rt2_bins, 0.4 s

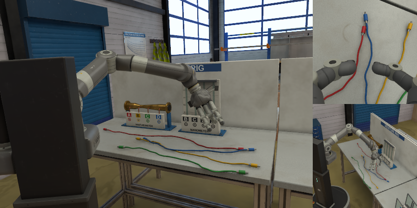R 275 -640 149, -16 -48 -86, -97 23 5, 25, tips 0 -27 158, 30 123 159, 0 22 160, -30 125 157. Base. Camera -824 -316 479, 98 -4 -20, -5 -100 -6

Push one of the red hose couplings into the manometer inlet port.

0 112 80 79 136 128 121 212 128 128 128 128 127 129 128 128 128 128 128 128 128 128 128
